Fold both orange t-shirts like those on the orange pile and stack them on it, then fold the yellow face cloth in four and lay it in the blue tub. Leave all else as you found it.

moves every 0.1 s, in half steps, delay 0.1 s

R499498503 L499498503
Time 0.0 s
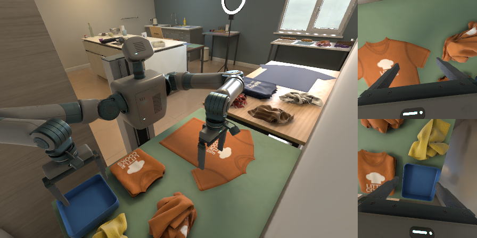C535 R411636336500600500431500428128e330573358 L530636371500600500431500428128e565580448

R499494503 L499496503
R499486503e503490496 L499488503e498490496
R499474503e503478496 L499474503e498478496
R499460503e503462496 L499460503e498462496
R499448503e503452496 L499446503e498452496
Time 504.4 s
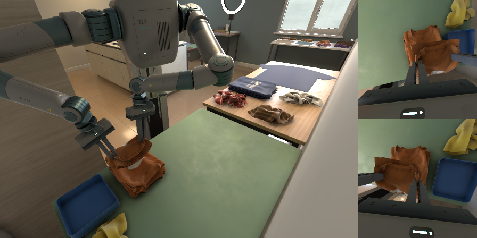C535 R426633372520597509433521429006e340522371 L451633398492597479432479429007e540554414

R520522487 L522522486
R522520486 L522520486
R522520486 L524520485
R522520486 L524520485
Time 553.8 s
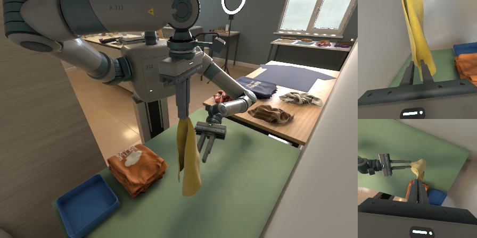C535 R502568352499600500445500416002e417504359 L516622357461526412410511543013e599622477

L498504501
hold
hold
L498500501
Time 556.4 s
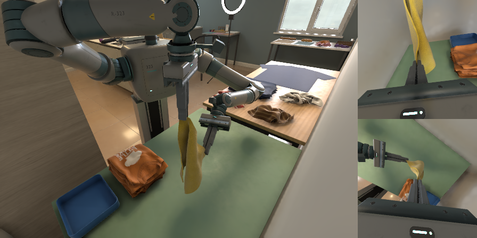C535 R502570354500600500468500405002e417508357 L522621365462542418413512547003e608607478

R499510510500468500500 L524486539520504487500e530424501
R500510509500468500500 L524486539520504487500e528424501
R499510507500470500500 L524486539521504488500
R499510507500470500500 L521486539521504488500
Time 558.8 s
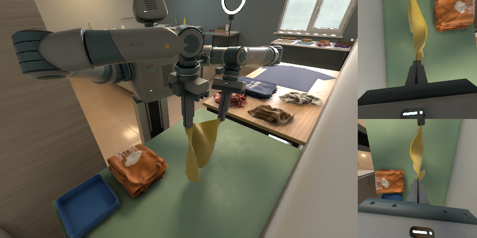C535 R506586363500600500565500424002e421520351 L543605400484594470424507564003e617557475

R512526521500486500500 L516470537525504484500
R513526523 L516468537526504486500
R514528525 L517468539528504485500
R514528525 L517468539528504485500
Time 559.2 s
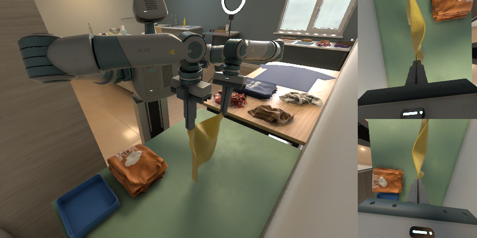C535 R508590366500600500572500431002e424522350 L546601405491598483425505566003e615550472

R513524523 L515470535524504485500e483458477
R511520519 L511476528518504488500
R507512512 L505482518511502491500
L501490511507502496500
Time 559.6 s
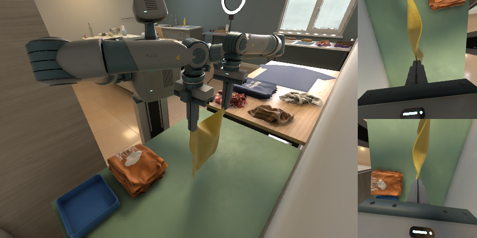C535 R510594370500600500572500431002e427524350 L549596411499600496427501568003e612543468

hold
hold
hold
hold
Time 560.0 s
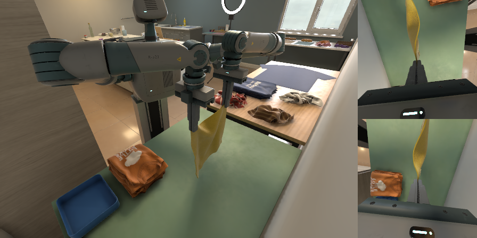C535 R511595370500600500572500431002e428524350 L550595412500600499428501569003e612542468

hold
hold
hold
hold
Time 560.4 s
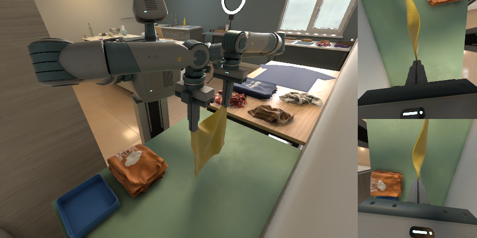C535 R511595370500600500572500431002e428524350 L550595412500600499428501569003e612542468

hold
hold
hold
hold
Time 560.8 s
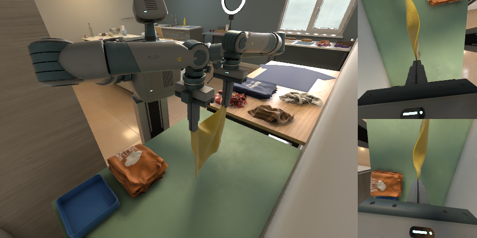C535 R511595370500600500572500431002e428524350 L550595412500600499428501569003e612542468

hold
hold
hold
hold
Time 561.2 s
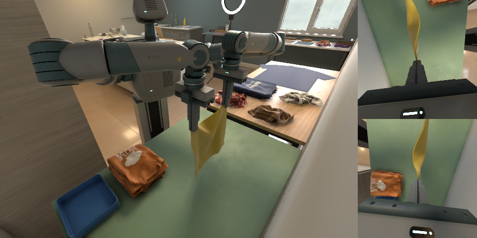C535 R511595370500600500572500431002e428524350 L550595412500600499428501569003e612542468

hold
hold
hold
hold
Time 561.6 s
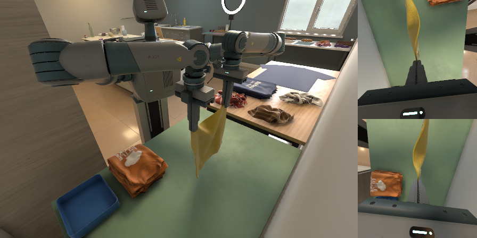C535 R511595370500600500572500431002e428524350 L550595412500600499428501569003e612542468

hold
hold
hold
hold
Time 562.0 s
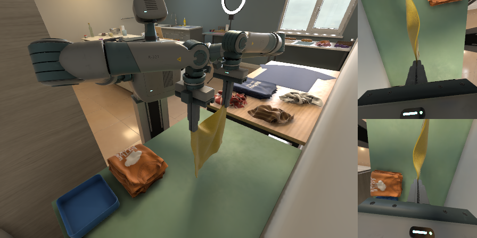C535 R511595370500600500572500431002e428524350 L550595412500600499428501569003e612542468

hold
hold
hold
hold
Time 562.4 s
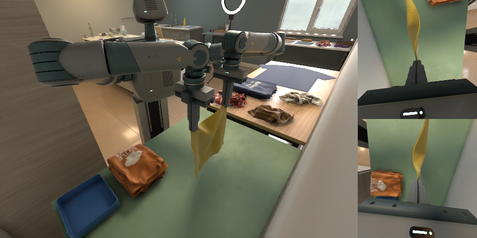C535 R511595370500600500572500431002e428524350 L550595412500600499428501569003e612542468

hold
hold
hold
hold
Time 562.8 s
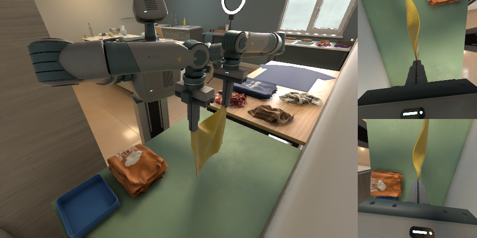C535 R511595370500600500572500431002e428524350 L550595412500600499428501569003e612542468

hold
hold
hold
hold
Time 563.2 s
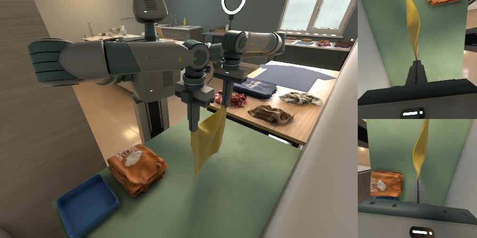C535 R511595370500600500572500431002e428524350 L550595412500600499428501569003e612542468

hold
hold
hold
hold
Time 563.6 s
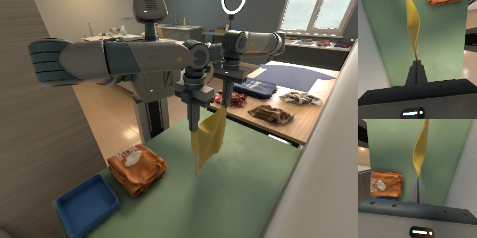C535 R511595370500600500572500431002e428524350 L550595412500600499428501569003e612542468

hold
R495500503 L498502505
R493504504 L498504508
R489508506 L496508514
R487512509 L495510516
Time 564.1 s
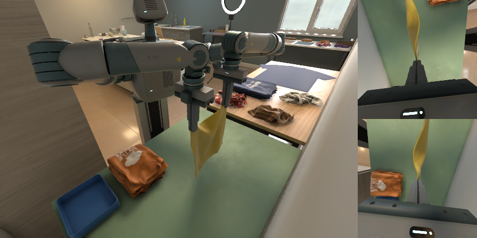C535 R510596370500600500572500431002e428524350 L550596412500600499428501569003e612542468

R485512510 L496512518
R485512510 L497514520
R484512509 L495514521503500501500
R484514509 L495514521
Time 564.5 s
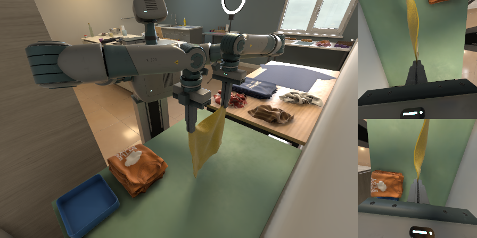C535 R508598372500600500572500431002e426525349 L549598415500600499428501569003e613543469

R486512508e495502498 L495510516
R488510507 L496508514
hold
hold
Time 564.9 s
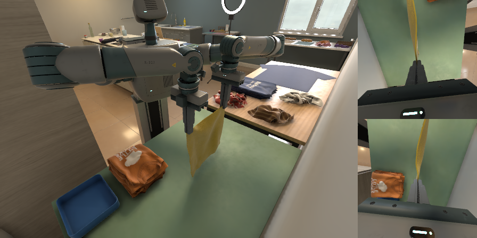C535 R506600373500600500572500431002e425526349 L549600417500600500428500569003e613545470

L497500504
hold
hold
hold
hold
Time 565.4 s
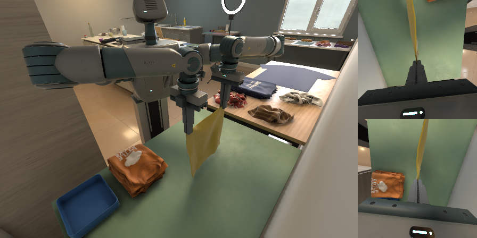C535 R506600373500600500572500431002e425526349 L549600418500600501428500569003e614545471

hold
hold
hold
hold
hold
